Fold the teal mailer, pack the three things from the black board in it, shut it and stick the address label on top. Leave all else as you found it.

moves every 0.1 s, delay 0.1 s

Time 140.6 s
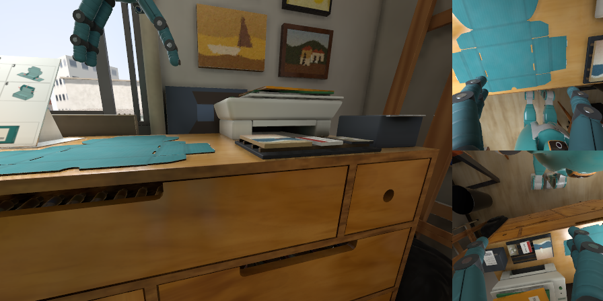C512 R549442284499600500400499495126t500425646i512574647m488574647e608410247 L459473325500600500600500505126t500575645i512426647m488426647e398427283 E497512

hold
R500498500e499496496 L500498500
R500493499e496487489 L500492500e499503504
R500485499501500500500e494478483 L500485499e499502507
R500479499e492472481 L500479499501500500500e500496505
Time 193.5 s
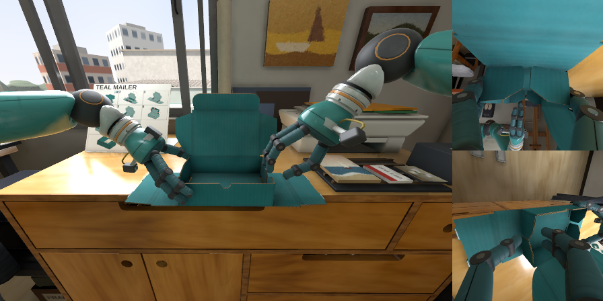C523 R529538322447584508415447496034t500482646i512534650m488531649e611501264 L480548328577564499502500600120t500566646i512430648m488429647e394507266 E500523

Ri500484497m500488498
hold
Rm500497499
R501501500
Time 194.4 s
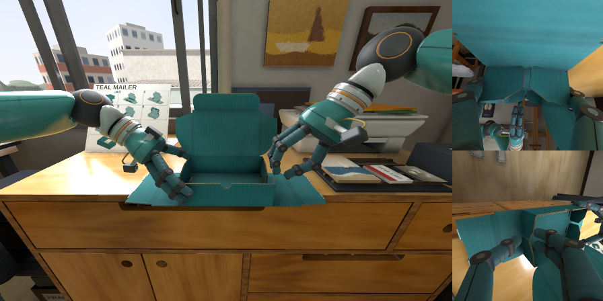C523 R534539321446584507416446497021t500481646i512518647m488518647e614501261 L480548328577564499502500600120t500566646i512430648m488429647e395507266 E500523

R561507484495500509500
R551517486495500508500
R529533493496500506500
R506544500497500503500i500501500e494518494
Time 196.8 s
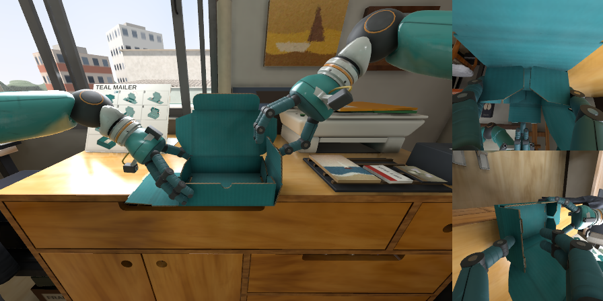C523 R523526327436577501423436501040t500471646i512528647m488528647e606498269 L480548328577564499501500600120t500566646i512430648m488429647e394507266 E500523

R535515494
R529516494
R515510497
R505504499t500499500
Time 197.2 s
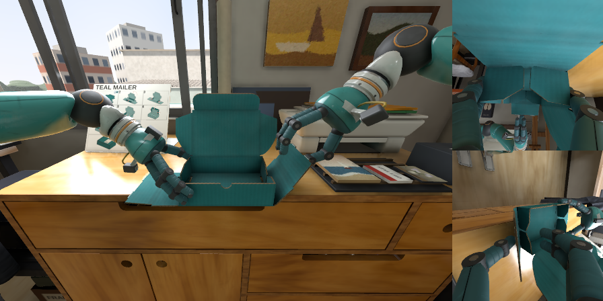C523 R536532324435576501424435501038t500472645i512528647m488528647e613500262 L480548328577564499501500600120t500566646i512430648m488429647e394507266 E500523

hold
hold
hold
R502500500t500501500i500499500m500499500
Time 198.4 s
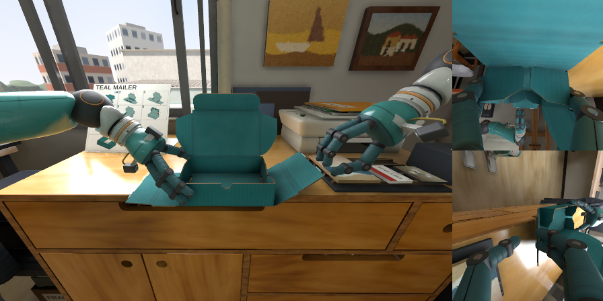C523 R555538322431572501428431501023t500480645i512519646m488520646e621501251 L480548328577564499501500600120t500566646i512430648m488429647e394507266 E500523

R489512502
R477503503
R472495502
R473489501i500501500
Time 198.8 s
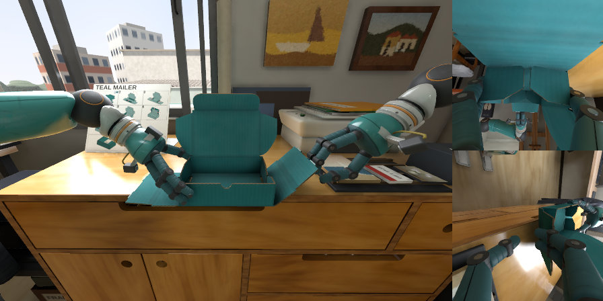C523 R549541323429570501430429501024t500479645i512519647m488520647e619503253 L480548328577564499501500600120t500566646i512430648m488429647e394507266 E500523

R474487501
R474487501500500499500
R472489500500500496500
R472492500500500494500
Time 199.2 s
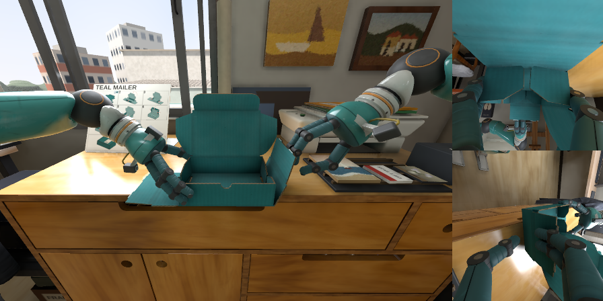C523 R536535323431572501428431501024t500479646i512519646m488520647e614503259 L480548328577564499501500600120t500566646i512430648m488429647e394507266 E500523

R476495501500500492500
R480499501500500491500
R483504501500500491500
R485509500500500492500
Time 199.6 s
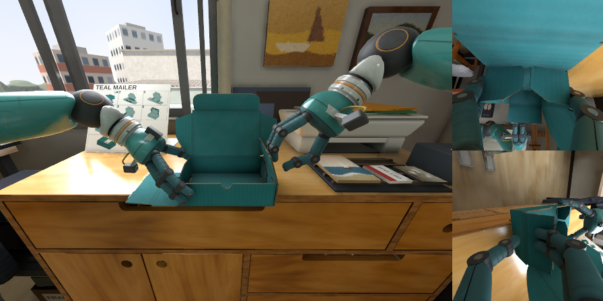C523 R527534324440580501420440501023t500479646i512519646m488519646e609500266 L480548328577564499501500600120t500566646i512430648m488429647e394507266 E500523

R488514500500500491500
R491517500500500491500m500502501
R496512500500500494500m500501500
Rm500501500
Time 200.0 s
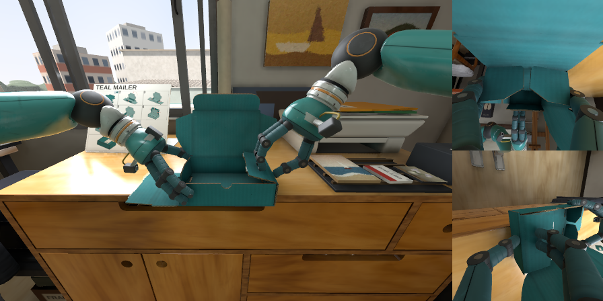C523 R523539324449586501414449501024t500479646i512520646m488520647e605500270 L480548328577564499501500600120t500566646i512430648m488429647e394507266 E500523

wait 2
L500500500500500500500
hold
Rm500499500
hold
R500504500499500496500t500505500i500495500m500495500 Lt500470503i500523505m500523506
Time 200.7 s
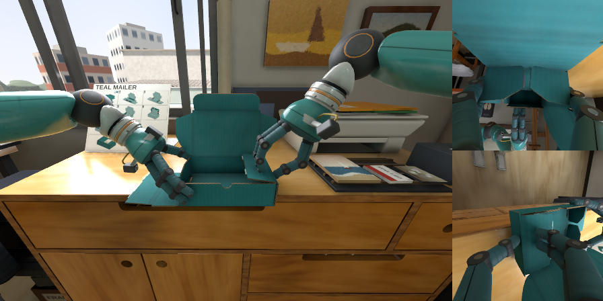C523 R523539324450586501414450501025t500479646i512520646m488521646e604500270 L480548328577564499501501600120t500566646i512430648m488429647e394507266 E500523

R498508500499500487500 Lt500478503i500517504m500517505
R497512501499500479500t500502500 Lt500483503i500513503m500512504
R497514501500500475500t500503499i500498499m500497499 Lt500487503i500510503m500510504
R497516501500500474500t500506498i500496499m500496499 Lt500489503i500508503m500508503
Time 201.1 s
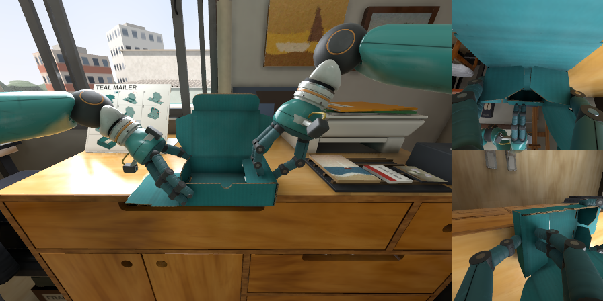C523 R522541324469595500405469501021t500481646i512518647m488519647e596495278 L480548328577564499501501600121t500567646i512430647m488428646e394507266 E500523

R498515500499501475500m500497499 L500500501t500490503i500507502m500508503
R499515500499501477500
R500513500500500482500t500505498i500496499m500496499 Lt500488503i500508503m500510504
R500510500500500487500t500506498i500495499m500495499 Lt500487503i500509503m500511504
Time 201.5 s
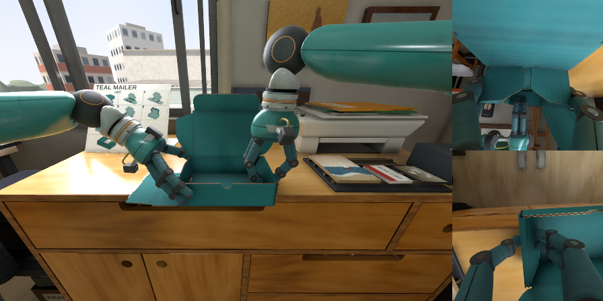C523 R521546324499600500400499502018t500483645i512517646m488518646e585492284 L480548328577564499501501600124t500568646i512429647m488426646e394507266 E500523

R501508500500500491500 Lt500486503i500510503m500512504
R501506500500500495500t500507498i500495499m500496499 Lt500485503i500511503m500514504
R501503500t500508498i500495499m500496499 Lt500484503
R501501500t500509497i500495499m500495499
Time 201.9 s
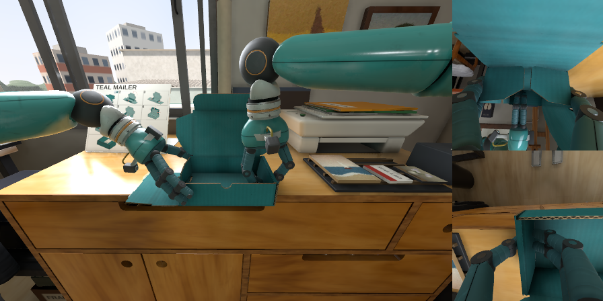C523 R522549324513599500401513502012t500485644i512514645m488514645e579491286 L480548328577564499501500600123t500568646i512429647m488427646e394507266 E500523

R501500500t500509497i500494499 Lt500485503m500511504
R501499500t500510496i500493498m500494498
R501499500t500510496i500492497m500493497 Lt500487503i500509503m500510504
R501498500t500511496i500491497m500492497 Lt500488503
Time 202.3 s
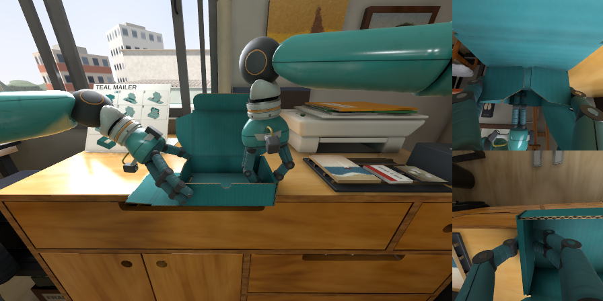C523 R522548324513599500401513502009t500487644i512513646m488514646e579491286 L480548328577564499501500600122t500567646i512429647m488427646e394507266 E500523

R501497500t500511495i500490496m500491497
R501497500t500511496
R501498500t500512495i500490496m500491497
R501498500t500513495i500489496 Lt500486503i500510503m500512504
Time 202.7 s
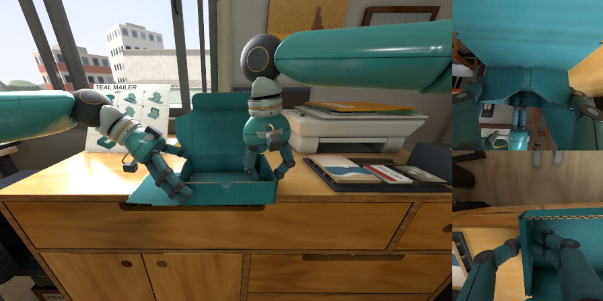C523 R523547324513599500401513502005t500489644i512512645m488512645e580490286 L480548328577564499501500600123t500568646i512429647m488426646e394507266 E500523

R500498500t500514494i500488495m500489496
Ri500487495
Rt500515492i500486494m500487495
hold
Rt500517491i500485493m500486494
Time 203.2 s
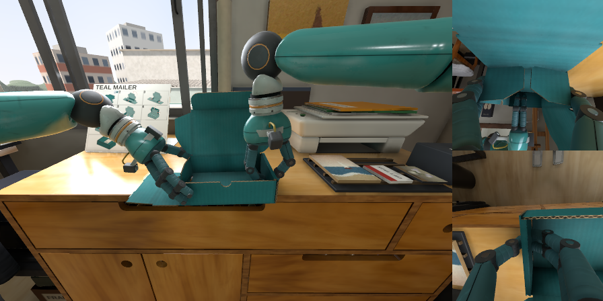C523 R523547324513599500401513502004t500490644i512511646m488511645e580490286 L480548328577564499501500600123t500568646i512429647m488427646e394507266 E500523

hold
Rt500518491i500484493m500485494
Rt500519490i500483492
Rt500520489i500482492m500484493 L500501499
R499499499
Rt500521488i500482491m500483492
hold
Rt500523487i500481490m500482491
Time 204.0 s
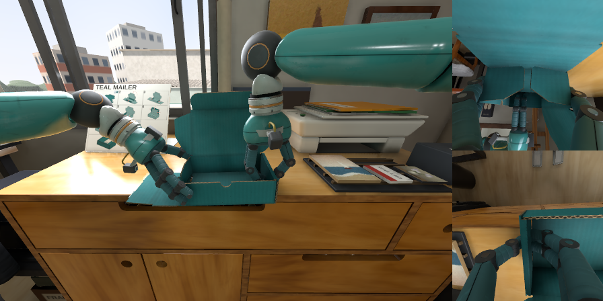C523 R523547324513599500401513502004t500490644i512511645m488511645e580490286 L480548328577563499501500600123t500568646i512429647m488427646e394507266 E500523

R500500500 Lt500488503i500508503m500510504
R500503500t500524486i500479490m500481491 L500501499t500495501i500503501m500504502
R500506500 L498502499t500501500i500499500m500499500
R500508500t500526485i500478489m500480490 L494502499t500502500i500498499m500499500
R500508500 L488501500t500502501i500497499m500498499
R500509500 L482499499t500503501i500496498m500497499
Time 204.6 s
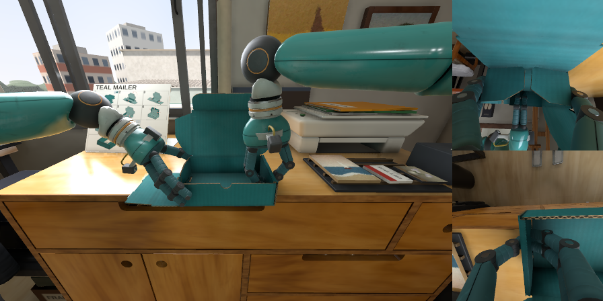C523 R522549324513599500401513502003t500490644i512510645m488510645e580491285 L478548327577564499501500600126t500571645i512428647m488424646e393507265 E500523

R500511500 L478497497501500500500i500499500m500498499
R500512500499500499500 L482498497t500504499i500499500m500500501
Rt500527484i500480491 L488498499t500503499m500501501
R501511500 L494499500t500503499i500499500
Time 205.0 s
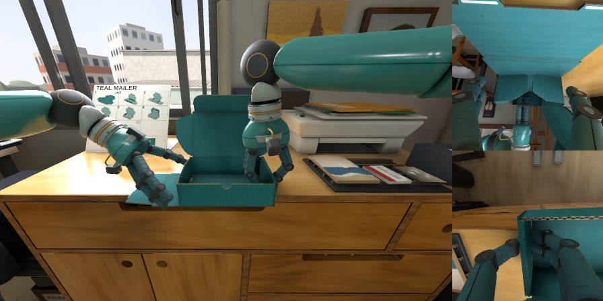C523 R522549324513599500401513502003t500490644i512510645m488510644e579492286 L471548327577564500501499600126t500574646i512425646m488422645e389506263 E500523

Lt500502499i500499499m500501500
hold
hold
hold
hold
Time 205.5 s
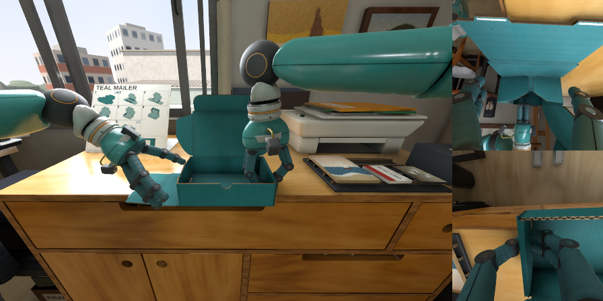C523 R522549324513599500401513502003t500490644i512510644m488510644e579492286 L469547326577564499501499600126t500577644i512424645m488424646e388506262 E500523

L500499503
L500498504
hold
hold
hold
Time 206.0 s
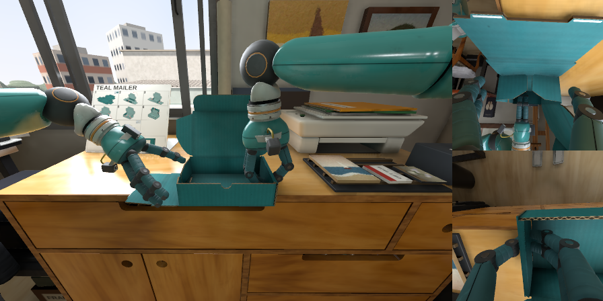C523 R522549324513599500401513502003t500490644i512510644m488510644e579492286 L469547327577564499501499600126t500577644i512424645m488424646e389506262 E500523

L508479492t500493501i500504501m500506501
L519460484500501499500e490484500
L537466488501502496500t500494501i500504501e502492508
L553485496501503493500t500498501i500503501m500502501e520507515
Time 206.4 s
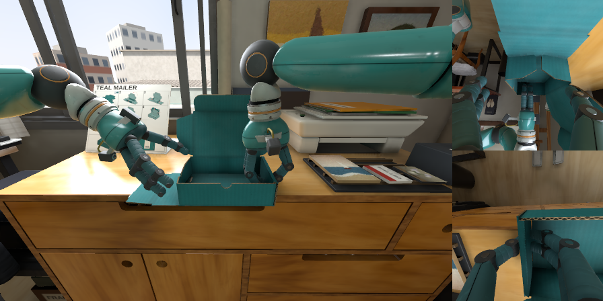C523 R522549324513599500401513502003t500490644i512510645m488510644e579492286 L475536323578563499502499600125t500570645i512427646m488429647e386503262 E500523

L562498500502503492500t500491503i500509503m500508502e532516518
L564501501503503492500t500499500i500504500m500502500e536517517
L563506500502502494500t500496501i500504501m500504501
L560508501501501495500t500490502i500508502m500508502
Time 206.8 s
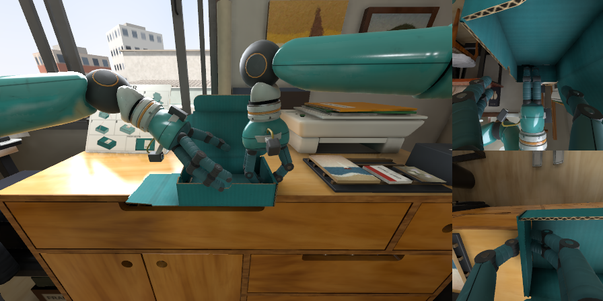C523 R522549324514599500401514502003t500490644i512510645m488510644e579492286 L505535321585553497506495600116t500566647i512434648m488434648e403509271 E500523

L548508501501501497500t500501500i500500499m500500499
L531508501t500496501i500504501m500504501
L514510501t500508497i500495498m500494498
L503511501
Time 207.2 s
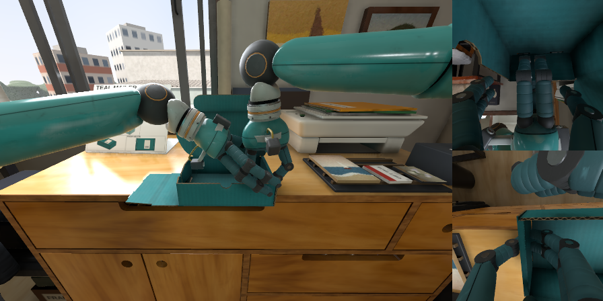C523 R522549324514599500401514502003t500490644i512510645m488510644e579492286 L520539321586551497507494600109t500563648i512436648m488437648e414513274 E500523

L498512501
L496511502t500503499
L495512502
L494516502
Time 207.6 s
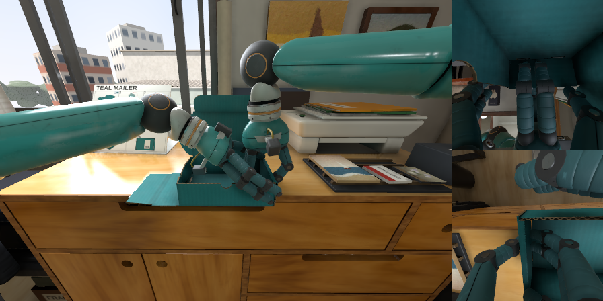C523 R522550324513599500401513502003t500490644i512510645m488510644e579492286 L520541321587550497508492599119t500568646i512433647m488432647e414515273 E500523

L493519502t500501500
L492521502t500501500
L492520503
hold
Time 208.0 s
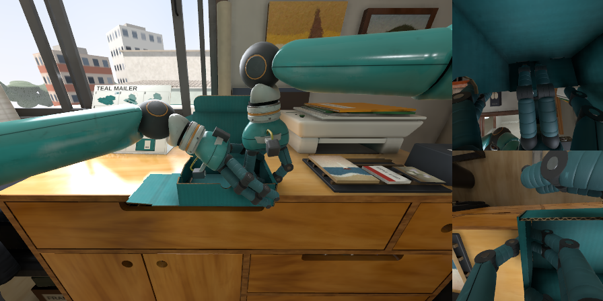C523 R522550324514599500401514502003t500490644i512510645m488510645e579492286 L519543321588548499509487599121t500570645i512433647m488432647e414517272 E500523

hold
hold
hold
Lt500499501
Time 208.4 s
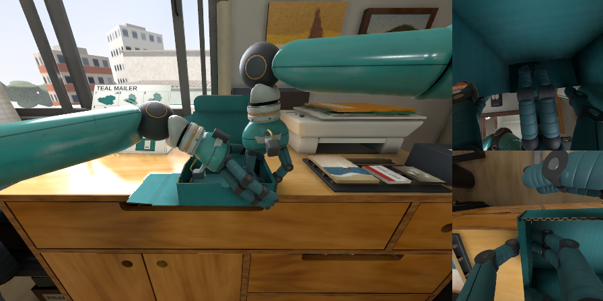C523 R522550324514599500401514502003t500490644i512510645m488510645e579492286 L519543321588548499509486599121t500570645i512433647m488432647e414517272 E500523

hold
R501508500499500500500t500516492i500488495m500489495 L495510503t500491501i500507500m500507500e499494505
R502505500499500502500t500502500i500499500m500499500 L500497501t500487500i500511500m500511500
R502502500499500503500t500499500i500501500m500501500 L495485500i500511500m500511500
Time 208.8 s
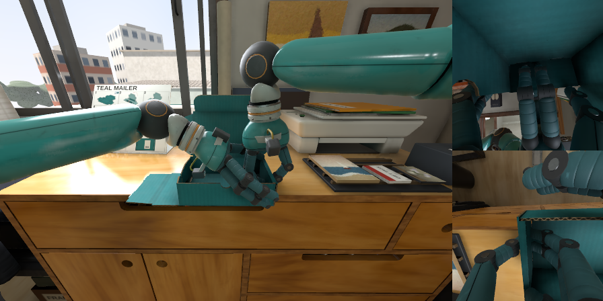C523 R522549324512599500401512502004t500489644i512511645m488511645e580492286 L519541321587550499508489599113t500568645i512438647m488438647e413515273 E500523

R502498500500500503500t500498500i500502500m500502500 L478478496t500488500i500511499m500511499
R500496501501500502500t500497499i500503500m500503500 L460477497t500494500i500511500m500511500
R498498501500500501500t500492499i500507500m500508500 L449486496t500495500i500512500m500511500
R496501502t500481500i500518501m500518501 L447490498495497501500t500495500i500512500m500512500e463488482
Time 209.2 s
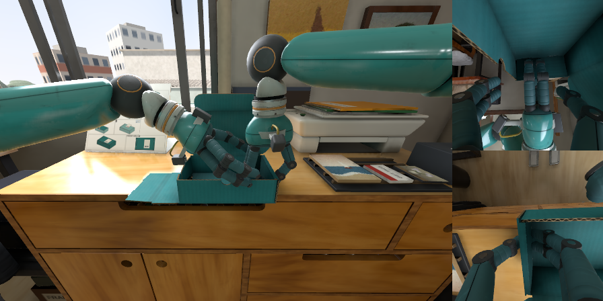C523 R523548324509600500400509502010t500486644i512513645m488513645e582491285 L507533320586551498507493599089t500556646i512450647m488449647e405511271 E500523

R496503503t500477501i500522501m500522501 L451491500488491502500t500493500i500512500m500512500e466484484
R497503502i500518501 L458490503481485503500t500491500i500512500m500512500e471481487
R498503502m500510501 L462488505477481505500t500491500i500512500m500512500
R497503502 L465489506475479506500t500491500i500510500m500511500
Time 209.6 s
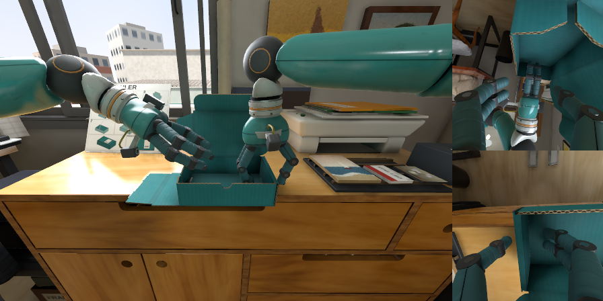C523 R521548325509600500400509502055t500463645i512535647m488535646e580491285 L485528321583556502486517598064t500546646i512465647m488465647e388502264 E500523

R497503502 L465491507474478506500t500491500i500505500m500505500
R497503502i500501500m500501500 L466496504474477505500t500489500i500504500m500504500
R497502502 L468503498474477505500t500488500i500502500
R497502502 L469509493473478506500t500494499i500506499m500507499
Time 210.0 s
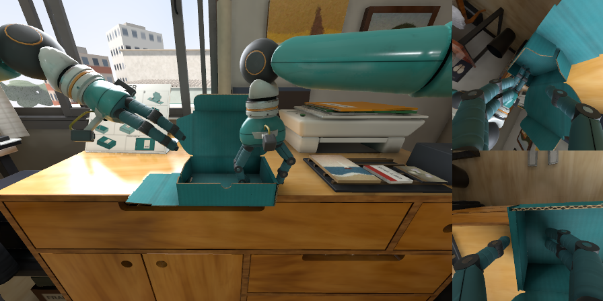C523 R520549326509600500400509502057t500462645i512536647m488537647e578491286 L470526322576564506453548574046t500534646i512471647m488471647e379492260 E500523

R497502502 L470512491473478506500t500498500i500501500m500501500
R497503503 L470514491474478505500t500495499i500504499m500504499e487483489
R499502504 L468516492474478505500t500497500i500498500m500498500
R500503503 L469520494476479506500t500498500
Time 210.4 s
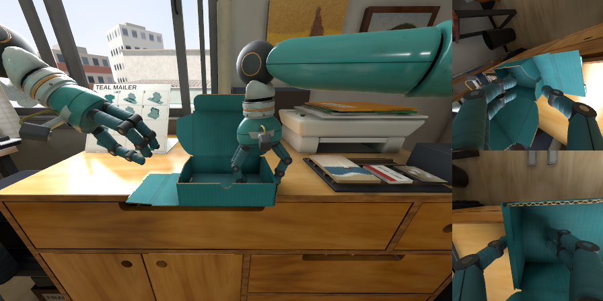C523 R519549328509600500400509502058t500462645i512536647m488537647e576491286 L456531319569573503430565531038t500529645i512474646m488474646e374485255 E500523

R500507502 L472530494478482505500
R500510500 L479540496484487503500
R501510500 L491548499493494502500
R502512500 L503545502
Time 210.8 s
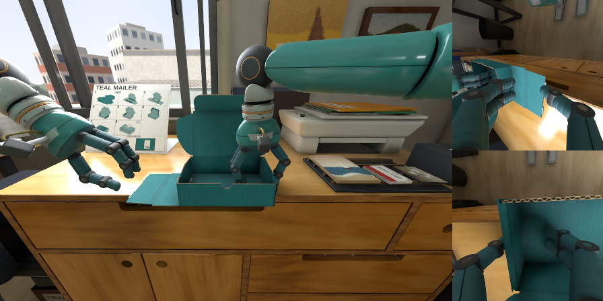C523 R518551328508600500400508501056t500462645i512535646m488535646e576492286 L447547317564577499423564502040t500529645i512472646m488472646e374489254 E500523

Ri500503501 L514527503
Rm500504502 L521510503
Ri500505502 L524503502e508502510
Rm500505502 L519496501
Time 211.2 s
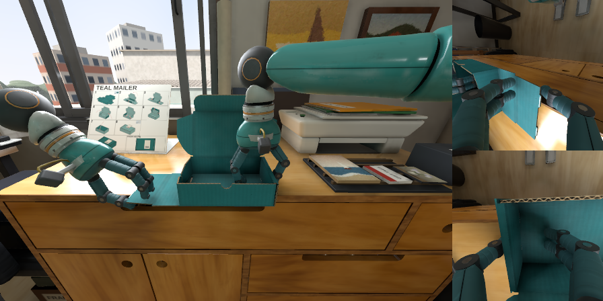C523 R518551329507600500400507501055t500462645i512534645m488534645e576492286 L455555317564577499423564502040t500529645i512472646m488472646e378494257 E500523

Ri500506502 L508482502
Ri500506502m500506502 L500475505
Ri500507502 L500475513
Rm500507502 L505477519
